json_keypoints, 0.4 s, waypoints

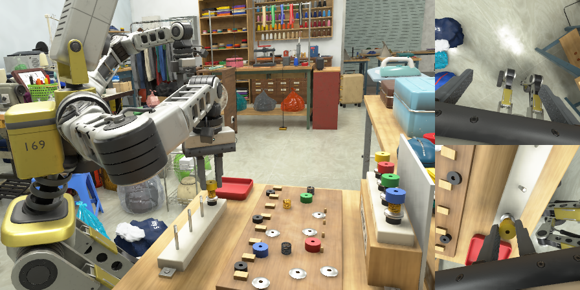R 290 -306 74, 0 0 -100, -99 13 0, 25. L 404 199 212, 0 0 -100, 0 -100 0, 110. Base. Camera 32 -1014 377, 35 89 -27, 92 -38 -6
{"right": {"points": [289.5, -305.4, 194.2, 312.2, -308.6, 74.2, 267.3, -302.5, 74.2]}, "left": {"points": [403.7, 199.1, 332.0, 403.6, 134.0, 212.1, 403.6, 264.0, 212.0]}, "base": [0.0, 0.0, 0.000]}

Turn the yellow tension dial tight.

{"right": {"points": [289.9, -304.4, 194.3, 294.8, -313.3, 74.3, 284.7, -296.1, 74.3]}, "left": {"points": [403.8, 199.4, 332.7, 403.8, 134.2, 212.8, 403.7, 264.2, 212.6]}, "base": [0.0, -0.2, -0.001]}
